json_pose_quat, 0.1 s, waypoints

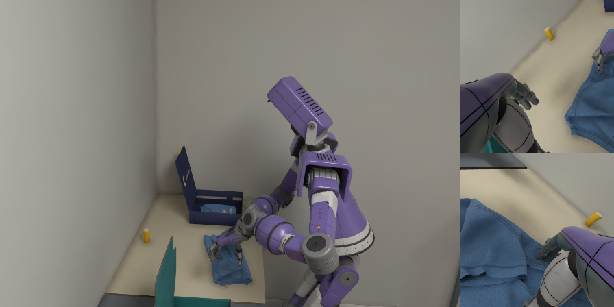R 374 11 18, 2 0 -100, 98 21 2, 81, tips 15 0 126, 21 93 126, 4 99 126, -13 95 122. L 360 231 144, -1 0 -100, -96 29 1, 84, tips 15 3 124, 21 -96 125, 4 -96 125, -12 -96 122. Base. Camera 263 1524 1008, 8 -94 -32, -99 -9 4
{"right": {"position": [0.374, 0.011, 0.018], "rotation": [0.005, 0.629, 0.778, 0.006], "gripper": 0.081, "thumb": [0.015, 0.000, 0.126], "index": [0.021, 0.093, 0.126], "middle": [0.004, 0.099, 0.126], "ring": [-0.013, 0.095, 0.122]}, "left": {"position": [0.360, 0.231, 0.144], "rotation": [0.002, 0.595, -0.803, -0.002], "gripper": 0.084, "thumb": [0.015, 0.003, 0.124], "index": [0.021, -0.096, 0.125], "middle": [0.004, -0.096, 0.125], "ring": [-0.012, -0.096, 0.122]}, "base": [0.000, 0.000, 0.000]}

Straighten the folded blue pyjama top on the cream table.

{"right": {"position": [0.375, 0.011, 0.015], "rotation": [0.006, 0.622, 0.783, 0.007], "gripper": 0.062, "thumb": [0.015, 0.010, 0.127], "index": [0.021, 0.091, 0.127], "middle": [0.004, 0.097, 0.125]}, "left": {"position": [0.360, 0.230, 0.143], "rotation": [0.003, 0.599, -0.801, -0.002], "thumb": [0.015, 0.002, 0.124]}}
